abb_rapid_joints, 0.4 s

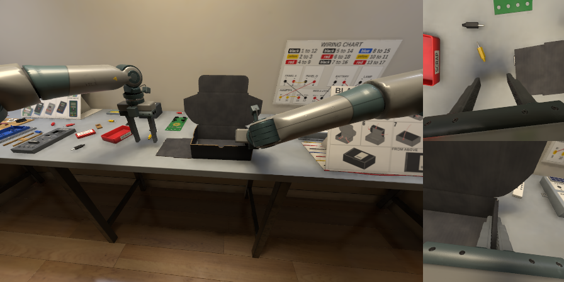R joints 122 32 -123 124 46 -72 110, 695 -158 29, 82 -5 -57, -7 -100 0, 9. L joints 119 37 -114 80 -67 88 -145, 681 292 36, 0 0 -100, -5 -100 0, 68. Torso joints 467. Base. Head 0 32. Camera 143 1 364, 85 0 -53, 0 -100 0
T_ROB_R: MoveAbsJ [121.7,31.9,-122.7,124.1,45.8,-71.5,109.5], vmax, fine, tool0;
T_ROB_R: g_MoveTo 9.4;
T_ROB_L: MoveAbsJ [118.6,36.9,-114.1,79.7,-67.0,88.5,-145.0], vmax, fine, tool0;
T_ROB_L: g_MoveTo 68.4;
Set_torso [466.7];
Set_base [0.0,0.0,0.0];
Set_head [0.0,31.9];

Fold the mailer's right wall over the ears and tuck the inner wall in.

T_ROB_R: MoveAbsJ [119.4,31.6,-123.7,125.1,40.9,-73.2,112.6], vmax, fine, tool0;
T_ROB_R: g_MoveTo 8.4;
T_ROB_L: MoveAbsJ [118.4,36.6,-114.1,79.1,-66.9,88.6,-145.3], vmax, fine, tool0;
Set_torso [465.1];
Set_base [-0.1,0.1,0.0];
